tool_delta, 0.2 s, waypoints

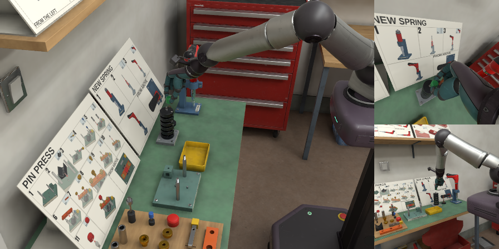R -63 712 1139, -29 94 -18, -52 0 85, 7, tips 15 32 124, 16 63 125, 7 45 62, -10 43 56, -22 41 51. Camera 895, 0 59 81, 100 0 0

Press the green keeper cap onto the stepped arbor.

R505507512500501500493t502516495i502484495m500500500r500500500l500500500
